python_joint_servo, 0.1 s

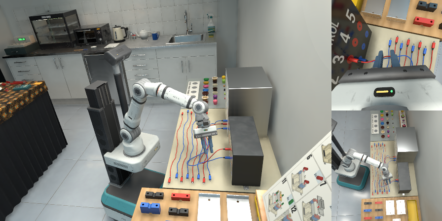R joints 6 21 82 -31 56 62, 679 -158 121, 33 -46 -82, -82 -58 0, 21. Torso joints 226. Base. Camera 998 -1059 909, -45 75 -49, 88 46 -11
arm.servo_j([0.101, 0.369, 1.439, -0.539, 0.982, 1.077])
arm.gripper.move(0.021)
torso.move(0.226)
base.move(0.000, 0.000, 0.000)

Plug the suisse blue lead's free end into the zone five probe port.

arm.servo_j([0.126, 0.457, 1.390, -0.600, 1.022, 1.231])
